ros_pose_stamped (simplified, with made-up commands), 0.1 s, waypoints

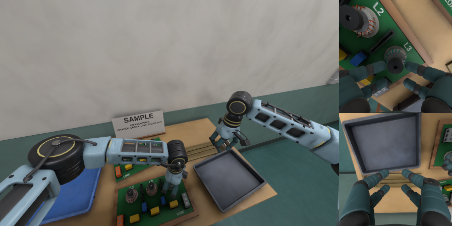R 415 -305 176, 0 0 -100, -9 100 0, 24, tips 19 -20 131, 19 20 131, -19 20 131, -19 -21 131. L 360 -82 39, 0 0 -100, 82 -58 0, 30, tips 19 23 109, 19 -23 109, -19 -23 109, -19 23 109. Base. Camera 140 -19 589, 80 -15 -58, -19 -98 0
right_pose: {position: {x: 0.4149, y: -0.3050, z: 0.1759}, orientation: {x: -0.048, y: 0.999, z: 0.002, w: 0.001}}
right_gripper: {position: 0.0243}
right_thumb: {thumb_x: 0.0188, thumb_y: -0.0204, thumb_z: 0.1311}
right_index: {index_x: 0.0186, index_y: 0.0202, index_z: 0.1310}
right_middle: {middle_x: -0.0186, middle_y: 0.0205, middle_z: 0.1310}
right_ring: {ring_x: -0.0186, ring_y: -0.0207, ring_z: 0.1314}
left_pose: {position: {x: 0.3601, y: -0.0824, z: 0.0387}, orientation: {x: -0.888, y: -0.461, z: -0.001, w: 0.002}}
left_gripper: {position: 0.0304}
left_thumb: {thumb_x: 0.0186, thumb_y: 0.0232, thumb_z: 0.1090}
left_index: {index_x: 0.0186, index_y: -0.0234, index_z: 0.1094}
left_middle: {middle_x: -0.0186, middle_y: -0.0231, middle_z: 0.1092}
left_ring: {ring_x: -0.0186, ring_y: 0.0229, ring_z: 0.1091}
base: {forward: 0.0000, left: 0.0000, turn_left: 0.000}

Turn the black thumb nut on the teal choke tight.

right_pose: {position: {x: 0.4148, y: -0.3052, z: 0.1759}, orientation: {x: -0.048, y: 0.999, z: 0.001, w: 0.001}}
right_thumb: {thumb_x: 0.0188, thumb_y: -0.0203, thumb_z: 0.1312}
right_index: {index_x: 0.0186, index_y: 0.0205, index_z: 0.1311}
right_middle: {middle_x: -0.0186, middle_y: 0.0199, middle_z: 0.1314}
right_ring: {ring_x: -0.0186, ring_y: -0.0205, ring_z: 0.1314}
left_pose: {position: {x: 0.3706, y: -0.0862, z: 0.0381}, orientation: {x: -0.699, y: -0.716, z: 0.000, w: 0.002}}
left_gripper: {position: 0.0307}
left_thumb: {thumb_x: 0.0186, thumb_y: 0.0238, thumb_z: 0.1090}
left_index: {index_x: 0.0186, index_y: -0.0238, index_z: 0.1094}
left_middle: {middle_x: -0.0186, middle_y: -0.0228, middle_z: 0.1086}
left_ring: {ring_x: -0.0186, ring_y: 0.0230, ring_z: 0.1092}
base: {forward: -0.0004, left: 0.0004, turn_left: 0.000}
